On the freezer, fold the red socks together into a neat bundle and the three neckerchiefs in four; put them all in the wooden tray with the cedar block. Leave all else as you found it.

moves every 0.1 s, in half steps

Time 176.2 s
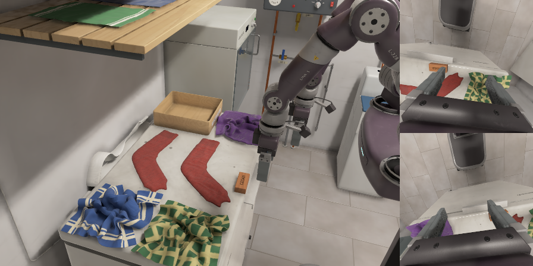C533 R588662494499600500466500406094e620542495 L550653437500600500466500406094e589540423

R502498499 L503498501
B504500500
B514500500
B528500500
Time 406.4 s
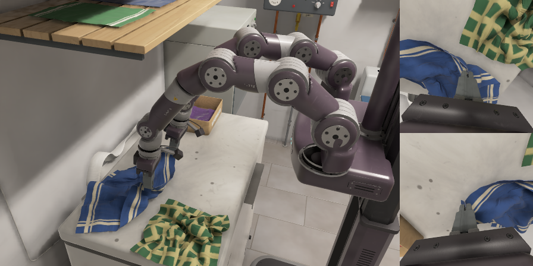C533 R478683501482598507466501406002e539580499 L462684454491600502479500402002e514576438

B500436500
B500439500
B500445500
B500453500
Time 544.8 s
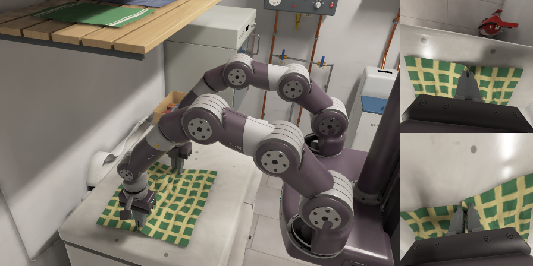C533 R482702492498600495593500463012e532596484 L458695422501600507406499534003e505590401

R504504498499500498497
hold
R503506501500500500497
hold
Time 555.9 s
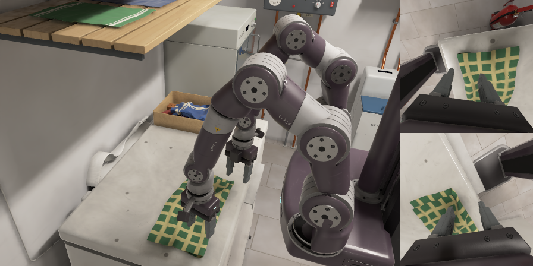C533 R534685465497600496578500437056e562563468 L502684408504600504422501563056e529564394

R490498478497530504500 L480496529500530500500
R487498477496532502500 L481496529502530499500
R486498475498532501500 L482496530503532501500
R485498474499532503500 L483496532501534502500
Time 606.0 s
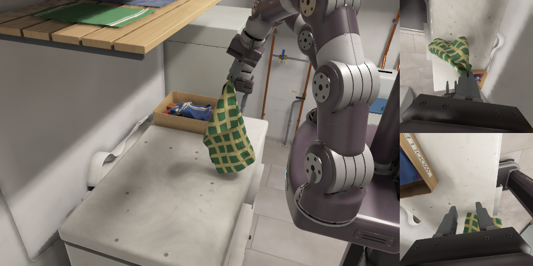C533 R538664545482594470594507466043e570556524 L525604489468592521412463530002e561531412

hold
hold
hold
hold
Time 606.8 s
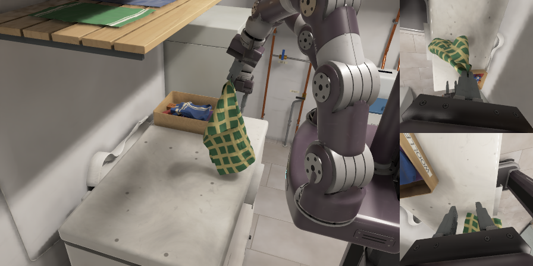C533 R538664545482594470594507466043e570556523 L525604489468592521412463530002e561531412

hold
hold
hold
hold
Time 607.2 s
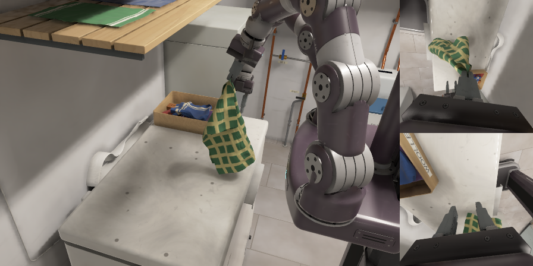C533 R538664545482594470594507466043e570556523 L525604489468592521412463530002e561531412

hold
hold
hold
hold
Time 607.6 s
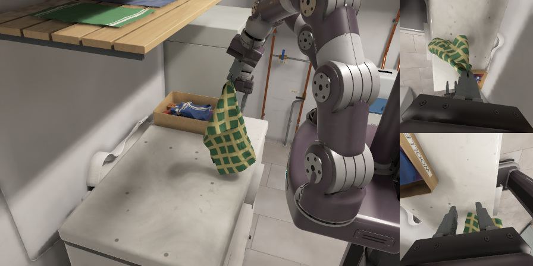C533 R538664545482594470594507466043e570556523 L525604489468592521412463530002e561531412

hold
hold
R501498493 L495508487500502500500
R498498488502502499500 L490520478
R496498484504502500500 L487522473
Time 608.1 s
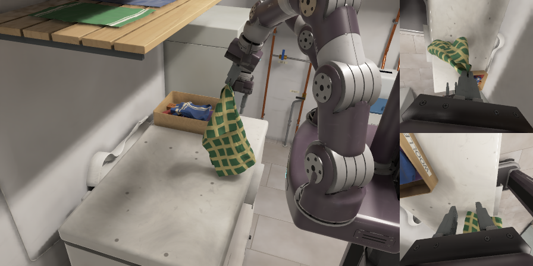C533 R538664544482594471593507465043e570556523 L523608486469593521412463531002e560531411

R497498481506502499500 L487524473
R498498483505502497500 L487524473497502499500
R496496484505502497500 L485526472
R496498484504502498500 L483526473
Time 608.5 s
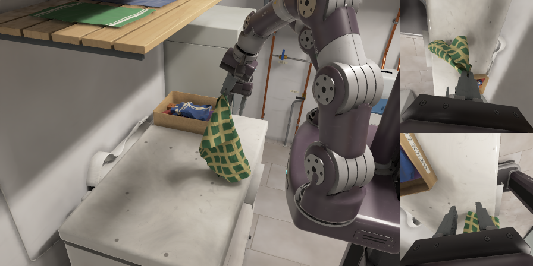C533 R537664540483595475593507464043e569554520 L519614481469593520412464532002e559531410

R497498481504502500500 L484528470499502498500
R497498481505502497500 L484530470
R497498481505502497500 L481528469497502499500
R497498481504504498500 L481530469496502497500
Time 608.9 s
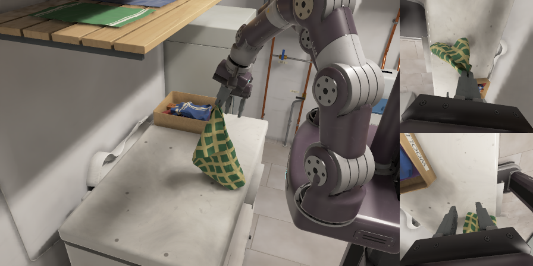C533 R535664537484596479592507462043e567552517 L515620475471594519412466534002e557531409

R498498480503504496500 L481530469498502496500
R498500480503502496500 L479530470498504496500
R497500479504504498500 L478532469496504497500
R497498479504504498500 L478534469
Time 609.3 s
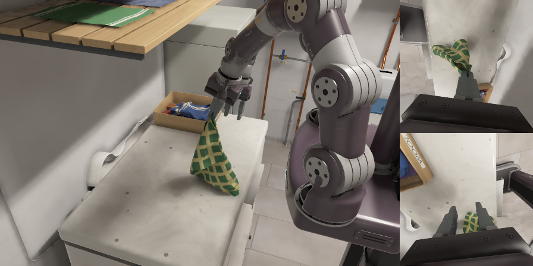C533 R535665533486597482591506460043e566550514 L510628469474595518412469537002e553532409

R496498477503504496500 L478532469497502499500
R499500478503504496500 L478532469496504497500
R497500479503502496500 L475534468
R497500479503502496500 L475534468498502496500
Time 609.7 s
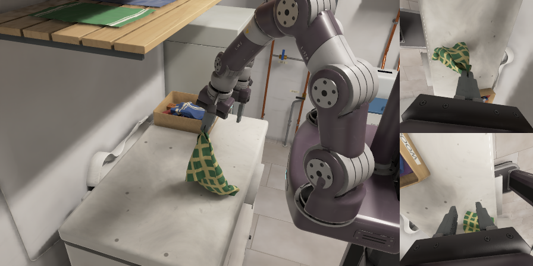C533 R534665529488598484590504458043e564549511 L504636462476596517412472539002e549534410

R499500478503504496500 L475534468498504496500
R499502478503504496500 L475534468496504497500
R499502478504504498500 L475534468496502497500
R498500476504504498500 L474534469496504497500
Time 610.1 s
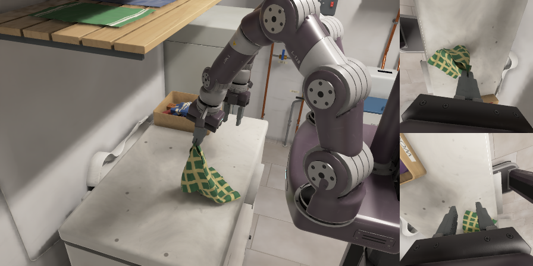C533 R533666524490599486589503455043e562548508 L499644456480597515413475542002e543538411

R499500478503504496500 L477532471
R501500486 L487518480500502500500
L497504490500502500500
hold
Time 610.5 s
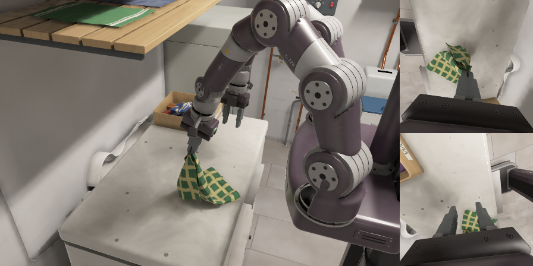C533 R533666522491599487589502454043e561548506 L496648453481597515413476544002e539540411

hold
R501498497 L502498499
hold
R500498496
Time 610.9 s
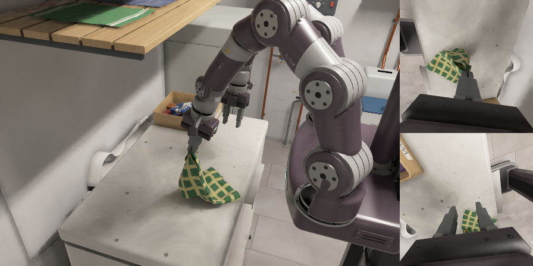C533 R533666522491599487589502454043e561548506 L496648453481597514413476544002e539540411

R499498494 L501498497
L501498497
hold
hold
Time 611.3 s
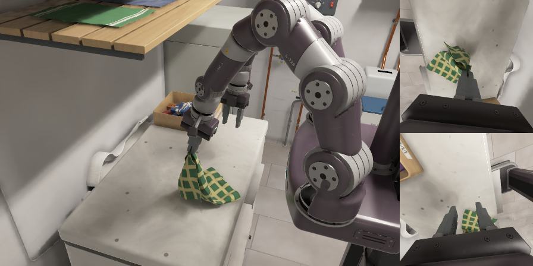C533 R532666521491599487589502454043e561548506 L496648453481597515413476544002e539540411

R500500488502502499500 L490514485499502498500
R500500479504504498500 L477530471498504496500
R498502476503504496500 L472538465498506496500
R496502477503504496500 L473536467498506496500
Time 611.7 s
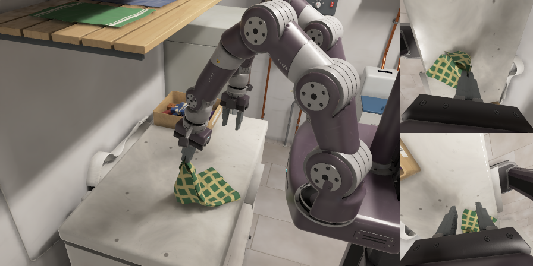C533 R532667518493599489587501451043e560547504 L491655447484598514414479547002e534543411

R497500479503504496500 L474534469498504496500
R499500478503504496500 L474534469498504496500
R499502478 L473534472496504497500
R497502479502502499500 L473532472496506497500
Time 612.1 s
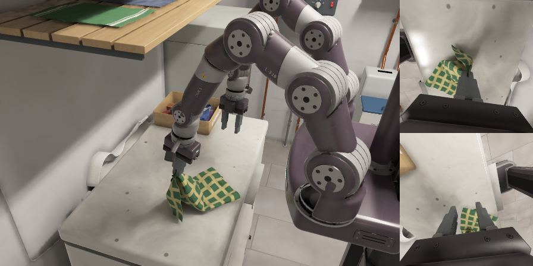C533 R531668514495599491586500449043e557547501 L485662442487598512415482550002e526549411

R497502479502504499500 L472532470498506496500
R497502479500504500500 L472532470498504496500
R497502479500504500500 L473532472497504499500
R497502479500504500500 L474532473497504499500
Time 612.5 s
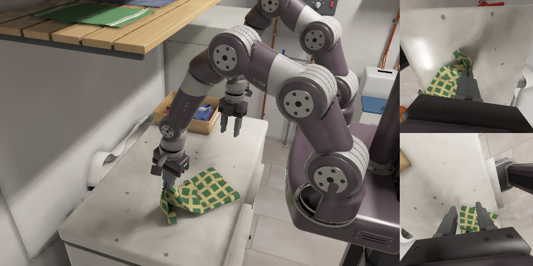C533 R530669509495600492584500446043e556547499 L478670435490599511417486554002e518555409

R497502479502504499500 L474530473498504496500
R498502480502504499500 L473530476498506496500
R498502480500504500500 L471530477499506498500
R498504480500504500500 L473528476499504498500
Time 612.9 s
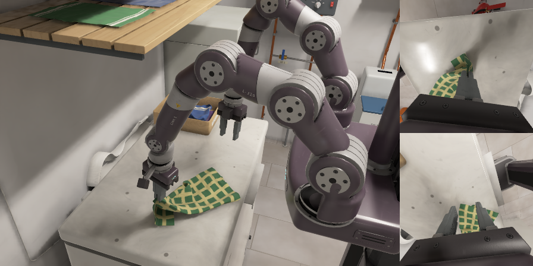C533 R529670505495600492583500444043e554547496 L471677430494599510419489557002e512562408

R498504480500504500500 L474526478499504498500
R498502480 L472526479499504498500
R499502482500502500500 L472526479497504499500
R498504483502504499500 L472526479497506499500
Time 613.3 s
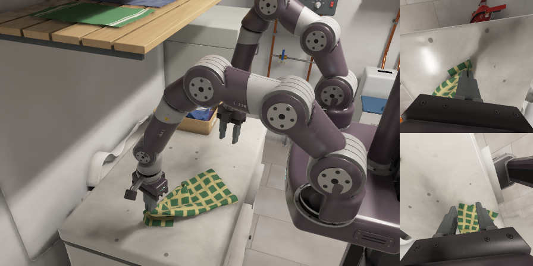C533 R528671501495600493581500442043e553548494 L465684426496600509421491560002e506569405

R498504483 L476524481499506498500
R498502483500504500500 L474522482499504498500
R500502484 L474520482499504498500
R500502484500502500500 L477522483499504498500
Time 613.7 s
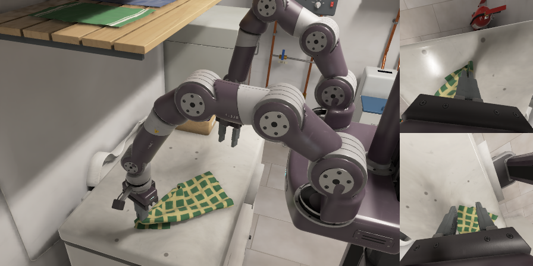C533 R528672497496600493580500440043e551548492 L459689422499600508423494563002e502577403

R499502487503502501500 L478520485499504498500
R499502489 L481518486
R500502491500502500500 L488510491498502501500
hold
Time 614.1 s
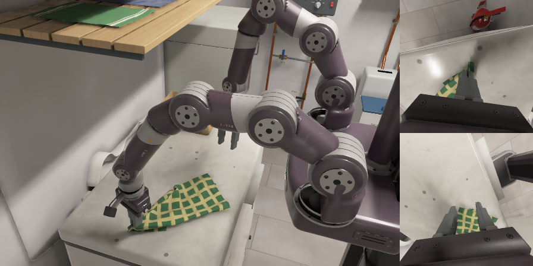C533 R527672495496600495579500439043e550549490 L455693420499600507424495565002e499582402

L503498501500500500500
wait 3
R502498499
R503498501
R504498503
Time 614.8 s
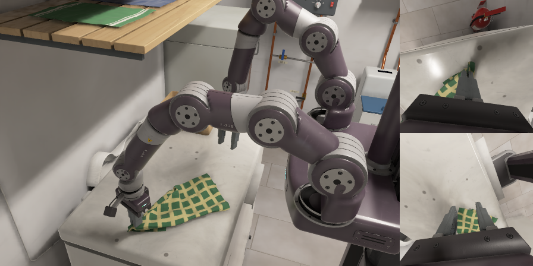C533 R527672495496600494579500439043e550549490 L455693420500600507424495564002e499582402

hold
hold
hold
R496500497500490500500
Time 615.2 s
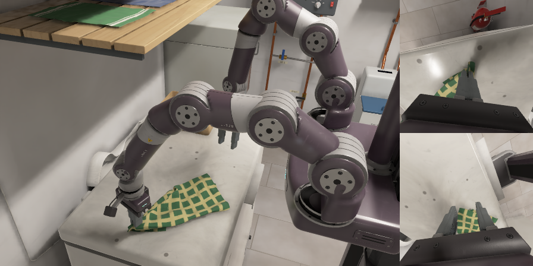C533 R527672496495600494579500439043e550549490 L455693420500600507424495564002e499582402

R488504495500480500500
R485506494500476500500
R484506495500474500500
R484506493500474500500
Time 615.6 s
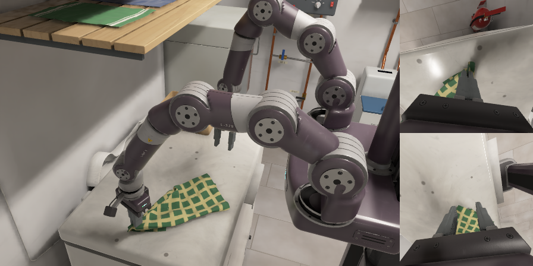C533 R523674495497600494590500455043e548551489 L455693420500600507424495564002e499582402

R484506493501472502500
R483508494503470501500
R482508492502470499500
R483510489500468500500
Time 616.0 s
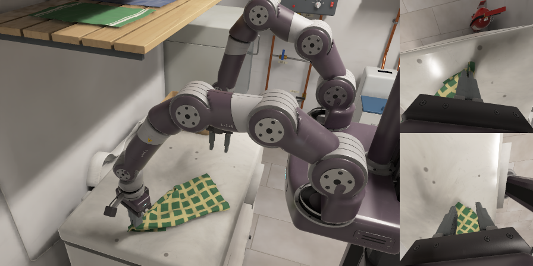C533 R519676493499600494597500477043e544553488 L455693420499600507424495564002e499582402

R483512489500468500500
R483512489500468500500
R483512489500468500500
R482512487499468503500
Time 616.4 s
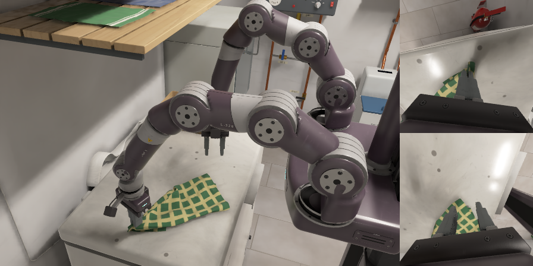C533 R515679491501600494600499502043e541557486 L455693420500600507424495564002e499582402

R483512486499468503500
R485514485498468501500
R483514486498468501500
R483514486500470500500
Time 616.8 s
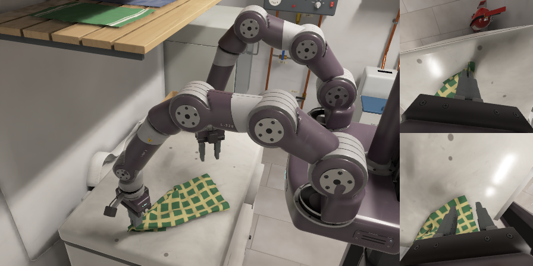C533 R511683488502600494596500527043e538561484 L455693420500600507424495564002e499582402

R486514487500472500500
R488514486498472501500
R488514486498474501500
R491514487498476501500
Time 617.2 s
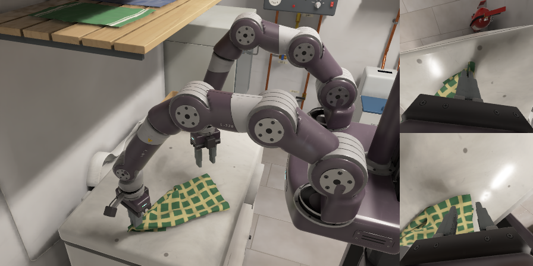C533 R507686485504600494589500546043e535565482 L455693420500600507424495564002e499582402

R491512489498480501500
R496506493500488500500
R499500498
hold
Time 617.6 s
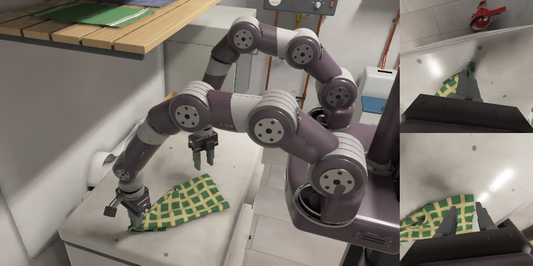C533 R506688483504600494585500553043e533567481 L455693420500600507424495564002e499582402

hold
R500508496498502501496
R499520494498504501500
R496528493500506500500
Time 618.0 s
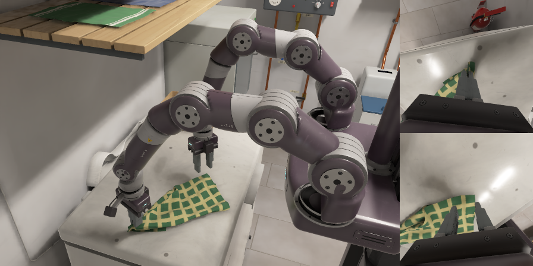C533 R506691483504600493586500551039e532569481 L455693420500600507424495564002e499582402

R496530493500508500500
R499530494
R501530497498502501500
R504528498
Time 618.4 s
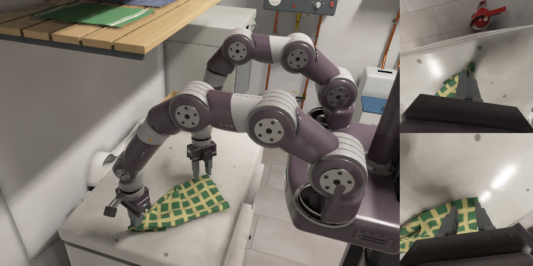C533 R505698482504600492587500549039e530575481 L455693420500600507424495564002e499582402

R502522499
R502512499
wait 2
R502498499
hold
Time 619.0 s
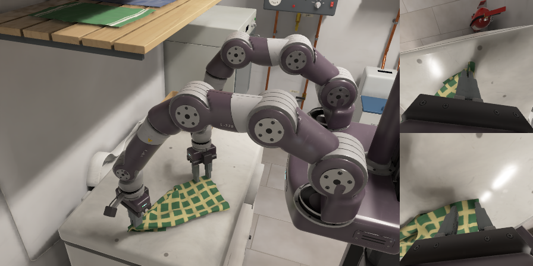C533 R505701481504600492587501549039e529578481 L455693420500600507424495564002e499582402

R502502499
R502504499
R502504499
R503504501
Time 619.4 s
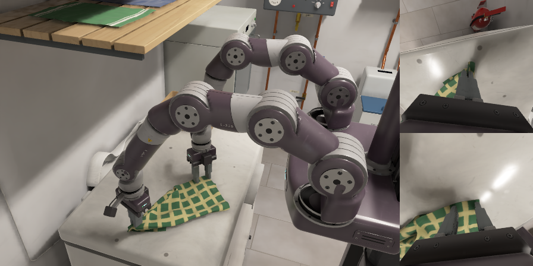C533 R505702481504600492587501549039e529579481 L455693420500600507424495564002e499582402

R503504501
R502504499
R504504498
L503498501
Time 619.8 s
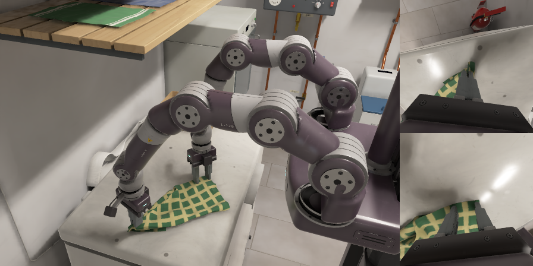C533 R505702481503600492587501549040e528580481 L455693420499600507424495564002e499582402

hold
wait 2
R504504498500502500497
hold
hold
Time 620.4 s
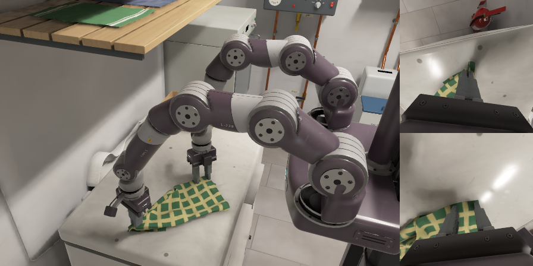C533 R505702481503600493588501548037e528580481 L455693420500600507424495564002e499582402

hold
R503504501499498498497
hold
R504504498500500500497
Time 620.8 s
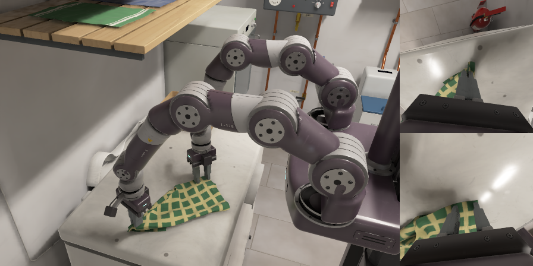C533 R505702481504600493587500549031e528580481 L455693420500600507424495564002e499582402

R504504498500500500490
R504504500500500500497
R504504500499500498505
hold
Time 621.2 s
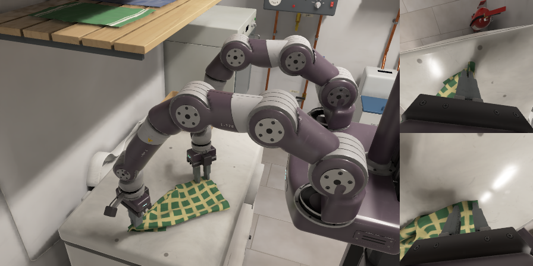C533 R505702481504600493587500549029e528580481 L455693420500600507424495564002e499582402

hold
R504504500500500500497
hold
hold
hold
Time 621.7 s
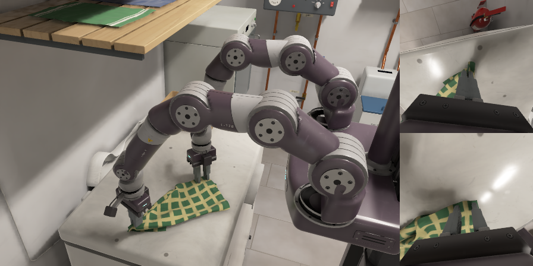C533 R505702481503600493587501549026e528580481 L455693420500600507424495564002e499582402

R504504500499500498497
hold
R504504498500500500496
hold
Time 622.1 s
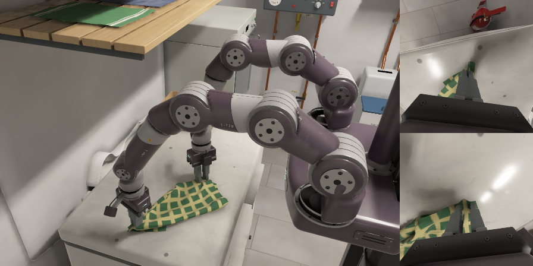C533 R505702481503600493587501548020e528580481 L455693420500600507424495564002e499582402

R504504500499500498496
hold
R504504500500500500496
hold
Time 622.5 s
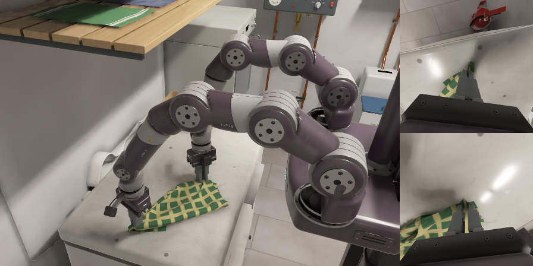C533 R505702481503600493587501548013e528580481 L455693420500600507424495564002e499582402

R504504500499500498497
hold
R504504500500500500497
hold
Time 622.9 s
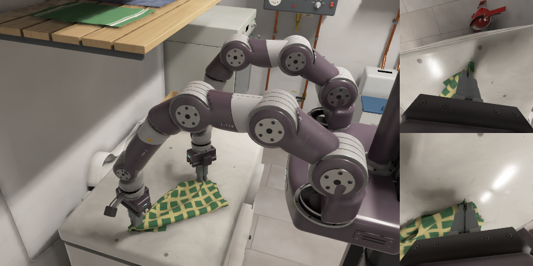C533 R505702481503600493587501548006e528580481 L455693420500600507424495564002e499582402

hold
hold
R504504500499500498497
hold
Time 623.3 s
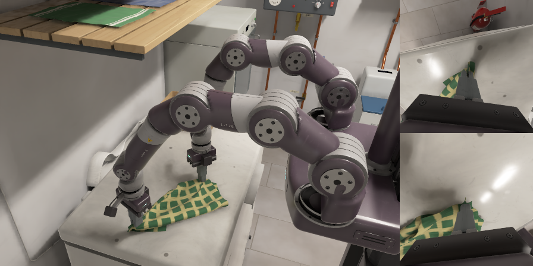C533 R505702481504600493587500549000e528580481 L455693420500600507424495564002e499582402

R504504500500500500507
hold
hold
R504504498499500498497
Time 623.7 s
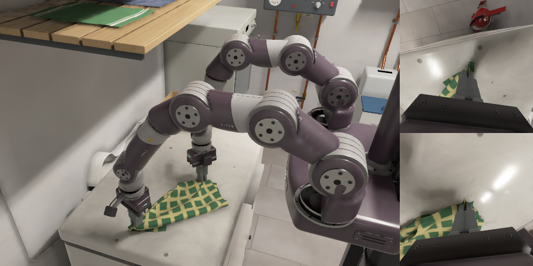C533 R505702481503600493587501549004e528580481 L455693420500600507424495564002e499582402

hold
R504506500499500498507
hold
R504504498
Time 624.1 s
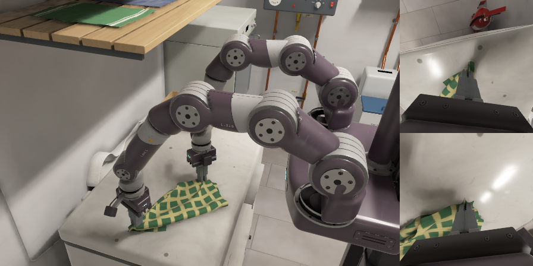C533 R505702481504600493587500548004e528580481 L455693420499600507424495564002e499582402

R504504498498500501497
hold
R504504500499500498507
hold
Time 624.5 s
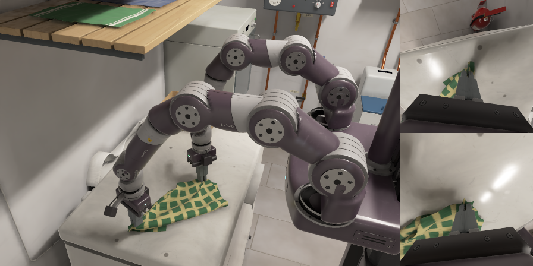C533 R505702481504600492587501548004e528580481 L455693420500600507424495564002e499582402

hold
R504504498500500500497
hold
R504504500500500500505
